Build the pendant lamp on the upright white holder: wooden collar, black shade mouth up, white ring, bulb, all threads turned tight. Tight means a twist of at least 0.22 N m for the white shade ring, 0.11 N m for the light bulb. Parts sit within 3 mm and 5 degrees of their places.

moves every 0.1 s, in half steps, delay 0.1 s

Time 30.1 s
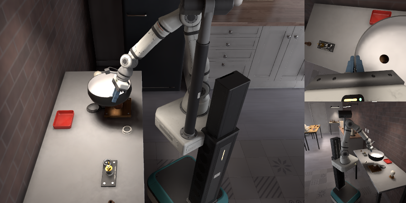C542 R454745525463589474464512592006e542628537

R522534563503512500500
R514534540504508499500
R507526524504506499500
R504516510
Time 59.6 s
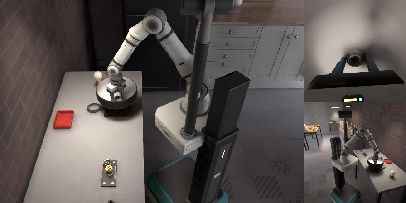C542 R453781566501600500565499576055e505646552

R503500500500486500490
R503500500500498500490
R503500500500502500490
hold
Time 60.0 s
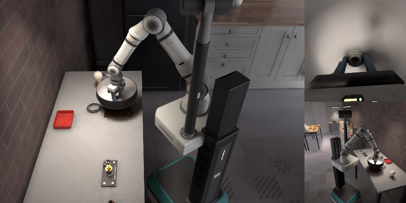C542 R453781566500600500552500585051e505646552

hold
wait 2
R503500500500520500500
R503500500500544500500
R503500500500578500500
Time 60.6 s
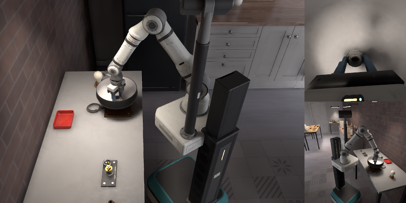C542 R453781566500600500559499581051e505646552

R503500500500604500500
R503500500500618500500
R503500500500622500500
R503500500499622501500
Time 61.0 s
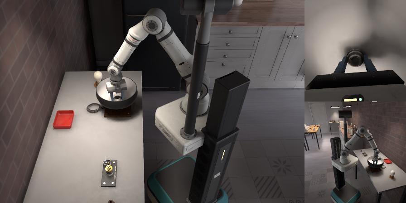C542 R453781566501600501597499524051e504646552

R503500500499622501500
R503500500499622501500
R503500500499622501500
R503500500499622501500
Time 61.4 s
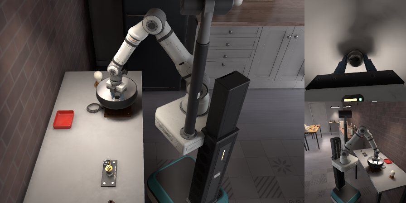C542 R453781566501600500583500444051e504647552

R503500500500622500500
R503500500500622500500
R503500500500622500500
R503500500500622500500
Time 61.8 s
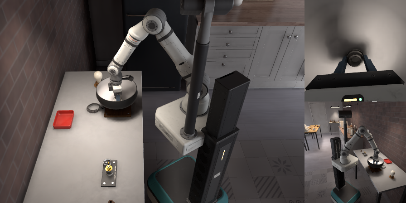C542 R453781566501600500515500401051e504647552

R503500500500620500500
R503500500500620500500
R503500500500622500500
R503500500500622500500
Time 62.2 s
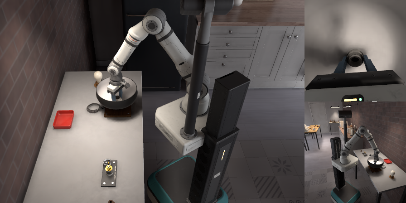C542 R453781566501600501437501422051e504647552

R503500500499622501500
R503500500499622501500
R503500500499622501500
R503500500499622501500
